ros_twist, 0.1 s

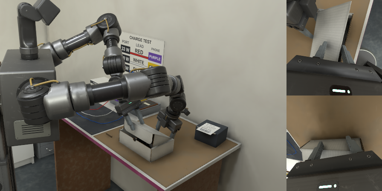R 604 -56 47, -12 28 -95, 38 -87 -31, 74. L 475 -46 115, 37 -30 -88, -89 -39 -24, 46. Base. Camera 86 -1129 690, 33 87 -35, 94 -34 5

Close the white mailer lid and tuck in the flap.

right_twist: {linear: {x: 0.000, y: 0.000, z: 0.000}, angular: {x: 0.00, y: 0.00, z: 0.00}}
right_gripper: {position: 0.074}
left_twist: {linear: {x: -0.017, y: -0.004, z: -0.057}, angular: {x: 0.20, y: -0.47, z: 0.00}}
left_gripper: {position: 0.046}
cmd_vel: {linear: {x: 0.000, y: 0.000}, angular: {z: 0.00}}
